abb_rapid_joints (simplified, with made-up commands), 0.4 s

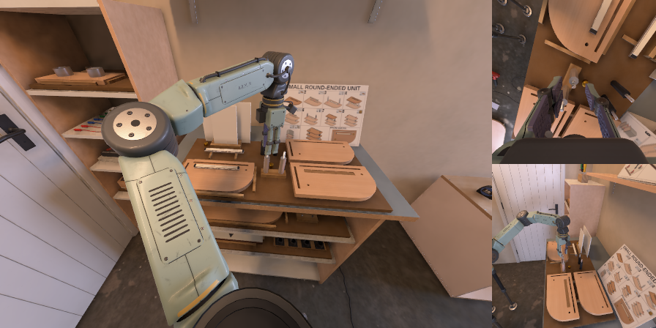R joints -46 118 82 87 -118 -98 -159, 741 -29 160, 0 0 -100, 92 40 0, 40. Torso joints 598. Base. Head 5 40. Camera 241 7 488, 76 7 -64, 9 -100 0
MoveAbsJ [-45.8,117.6,82.0,87.5,-117.7,-98.4,-159.4], v10, fine, tool0;
g_MoveTo 40.0;
Set_torso [598.4];
Set_base [0.0,0.0,0.0];
Set_head [5.0,39.9];

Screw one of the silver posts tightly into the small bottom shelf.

MoveAbsJ [-46.8,115.4,83.0,91.2,-115.4,-95.5,-161.0], v80, fine, tool0;
